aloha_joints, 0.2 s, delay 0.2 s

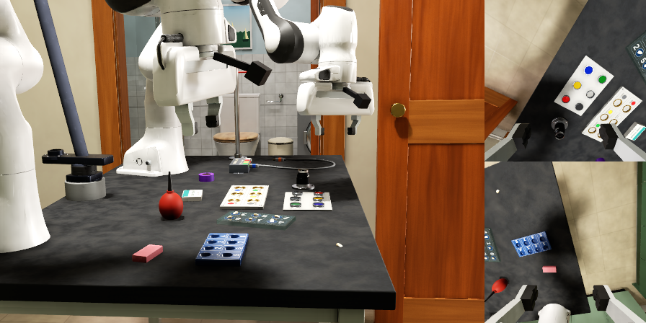R joints 12 -11 -27 144 -4 44 -186, 504 -468 247, 5 3 -100, -8 -100 -3, 64. L joints -16 31 43 112 -22 44 -188, 625 94 170, 0 -10 -100, -72 -69 7, 80. Camera 797 -1232 334, -29 94 -18, 96 29 -2
[-0.273, 0.545, 0.745, 1.946, -0.388, 0.775, -3.276, 1.00, 0.216, -0.189, -0.465, 2.511, -0.067, 0.763, -3.254, 0.81]

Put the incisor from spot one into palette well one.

[-0.369, 0.493, 0.771, 2.007, -0.354, 0.765, -3.352, 1.00, 0.215, -0.215, -0.324, 2.673, -0.149, 0.511, -2.827, 0.25]
